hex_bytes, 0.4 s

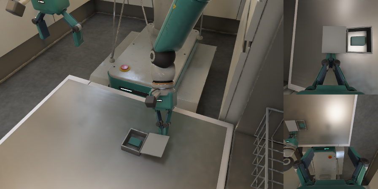R -213 287 519, 0 100 0, -92 0 39, 96. L 53 543 408, 1 84 -54, -89 25 38, 0. Camera 564, -1 68 73, 100 2 0

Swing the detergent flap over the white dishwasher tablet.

8008008008008008000008D482169E7A180D7C5FFF
